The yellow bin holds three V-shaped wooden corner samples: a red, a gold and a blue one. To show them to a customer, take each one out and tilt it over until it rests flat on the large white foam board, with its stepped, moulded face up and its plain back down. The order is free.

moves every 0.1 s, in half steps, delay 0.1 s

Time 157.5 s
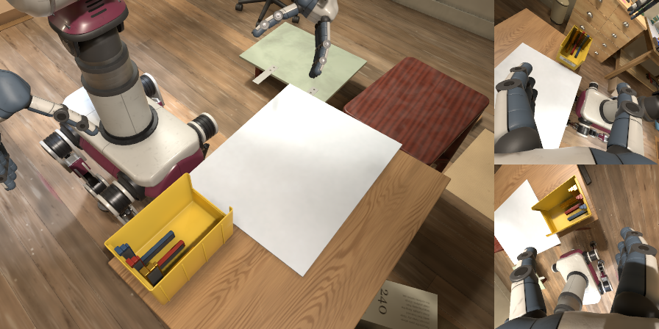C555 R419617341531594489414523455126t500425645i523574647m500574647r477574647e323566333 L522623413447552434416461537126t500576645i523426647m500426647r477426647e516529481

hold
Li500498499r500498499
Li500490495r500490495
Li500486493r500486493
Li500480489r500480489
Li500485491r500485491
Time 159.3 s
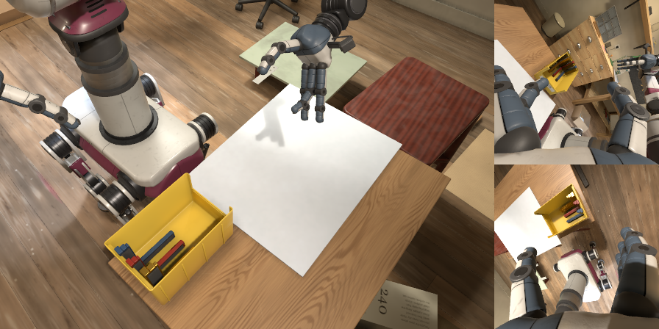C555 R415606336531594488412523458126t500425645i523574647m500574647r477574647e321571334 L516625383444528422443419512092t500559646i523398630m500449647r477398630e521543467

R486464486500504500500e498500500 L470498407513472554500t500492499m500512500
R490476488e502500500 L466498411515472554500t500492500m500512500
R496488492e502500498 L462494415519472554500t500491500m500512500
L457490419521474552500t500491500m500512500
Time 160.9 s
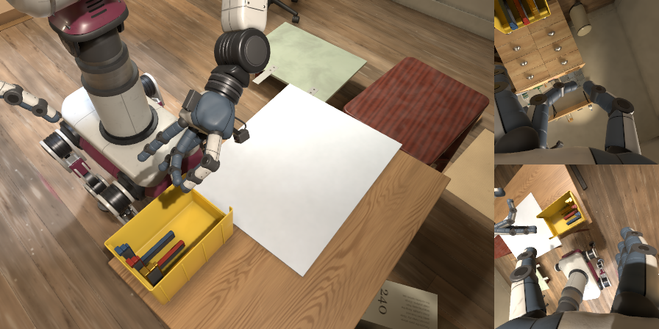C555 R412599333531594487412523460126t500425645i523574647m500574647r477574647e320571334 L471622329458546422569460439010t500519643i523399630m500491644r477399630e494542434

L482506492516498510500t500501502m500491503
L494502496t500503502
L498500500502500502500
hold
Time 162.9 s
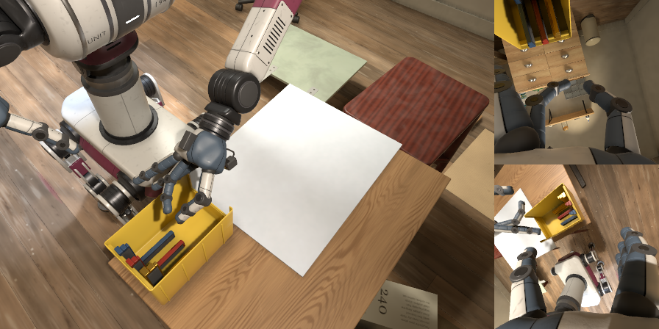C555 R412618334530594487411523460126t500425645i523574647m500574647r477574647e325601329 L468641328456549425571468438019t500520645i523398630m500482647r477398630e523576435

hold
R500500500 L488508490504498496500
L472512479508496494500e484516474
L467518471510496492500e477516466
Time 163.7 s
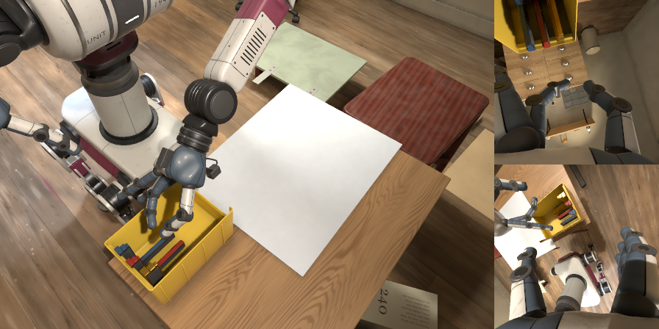C555 R412619334530595487411523460126t500425645i523574647m500574647r477574647e325601329 L461646322462557427572469438019t500520645i523398630m500482647r477398630e517579428

hold
L500502500
hold
L498502496e500508496
L496504484502498498500e498524490
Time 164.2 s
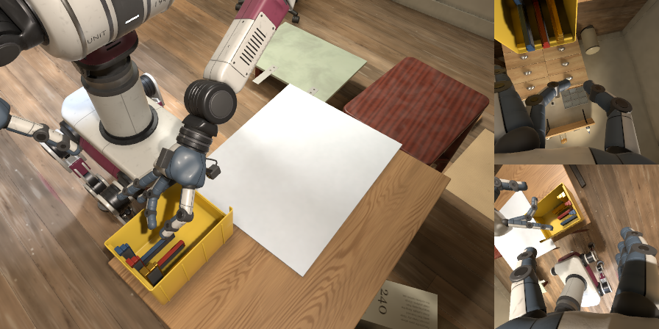C555 R412619334530595487411523460126t500425645i523574647m500574647r477574647e325601329 L461646322462557427572469438019t500520645i523398630m500482647r477398630e517579428

L493508470504494496500e498550484
L491512464510492496500e496574478
L495522464516492498500e492594476
L501532472524494502500e486608478
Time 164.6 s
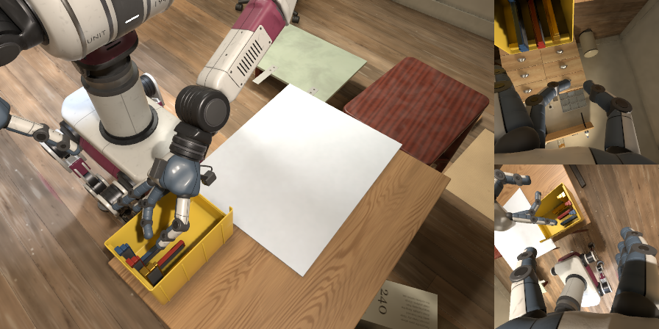C555 R412619334530595487411523460126t500425645i523574647m500574647r477574647e325601329 L460648316466562429574471439019t500520645i523398630m500482647r477398630e516594424

L504542488530498509500e480612482
L504552506534502515500e476608490
L502556522534506519500e474598496
L499552530530510519500e474582500
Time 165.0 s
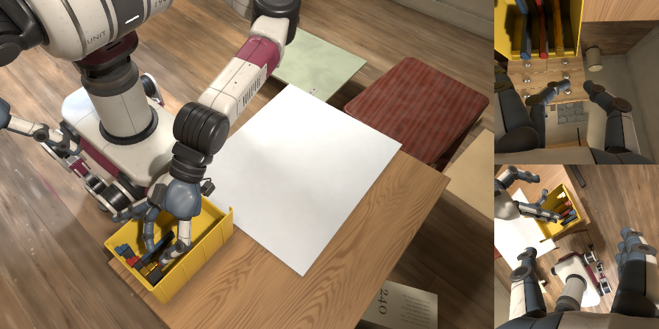C555 R412619334530595487411523460126t500425645i523574647m500574647r477574647e325601329 L460658315461573445575491435019t500520645i523398630m500482647r477398630e511616421

L497540528524510516500e478560500
L498524518514506510500e486536500
L500510508506502504500
hold
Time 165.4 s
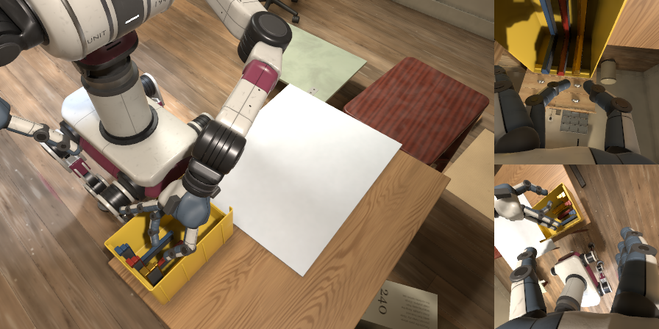C555 R412619333530595487411523460126t500425645i523574647m500574647r477574647e325601329 L459665320451576458571508430019t500520645i523398630m500482647r477398630e508625421

hold
hold
L496506498
L492512494500502500500
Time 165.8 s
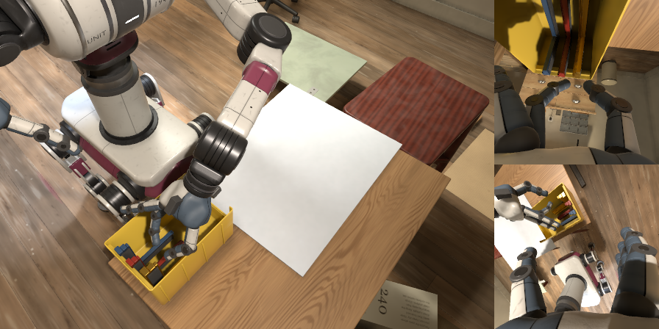C555 R412619334530595487411523460126t500425645i523574647m500574647r477574647e325601329 L459665320451576458571508430019t500520645i523398630m500482647r477398630e508625421

L488520490
L484526486500502500500
L482528486
L482526486
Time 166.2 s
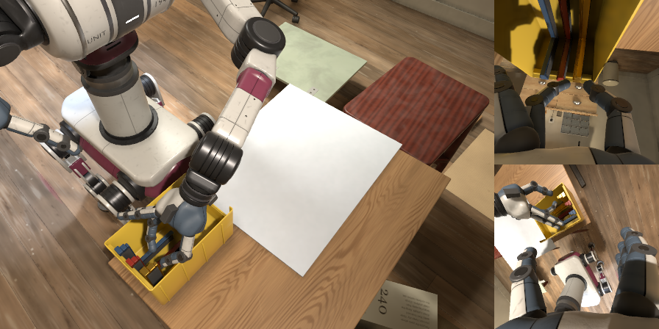C555 R412619334530595487411523460126t500425645i523574647m500574647r477574647e325601329 L456670318450576459570508429019t500520645i523398630m500482647r477398630e504627419

L484524486
L486520488
L492514492
L496508496
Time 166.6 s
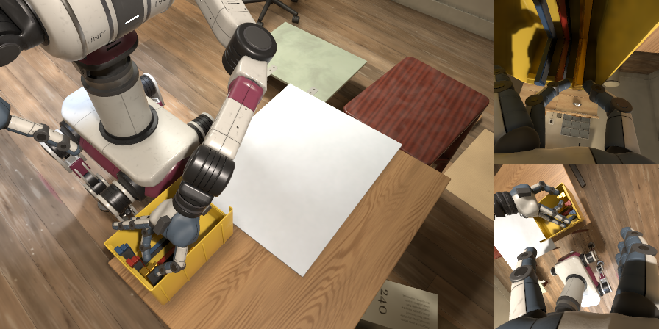C555 R412619334530595487411523460126t500425645i523574647m500574647r477574647e325601329 L453674315450576459570508429019t500520645i523398630m500482647r477398630e500628417

L496504498
hold
Li500499499
hold
hold
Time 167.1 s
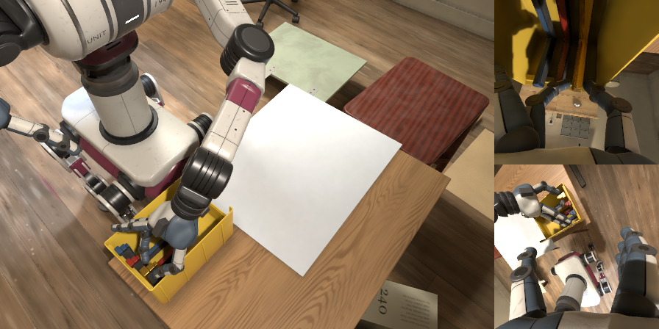C555 R412619334530595487411523460126t500425645i523574647m500574647r477574647e325601329 L453675315450576459570508429019t500520645i523398630m500482647r477398630e499628417

Lt500494500m500505500
hold
Lm500505500
Lt500494500m500505500
Lt500494498i500500499m500508497
Lt500485493i500502502m500524488r500502502
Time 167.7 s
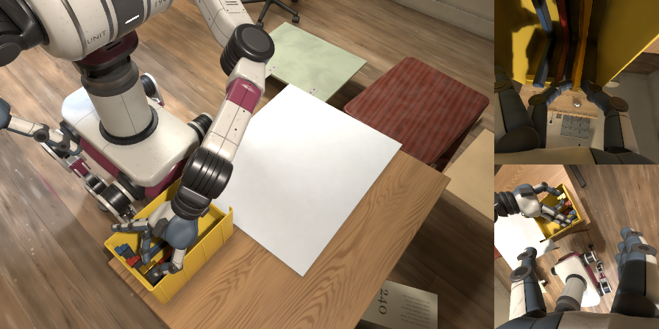C555 R412619334530595487411523460126t500425645i523574647m500574647r477574647e325601329 L453675315450576459570508429011t500515646i523398630m500486647r477398630e499628417

Lt500477487i500506505m500535478r500506505
Lt500475486i500508507m500537476r500508507
L502494500t500475486m500539474r500507506
L504482502t500476487i500507506r500507505
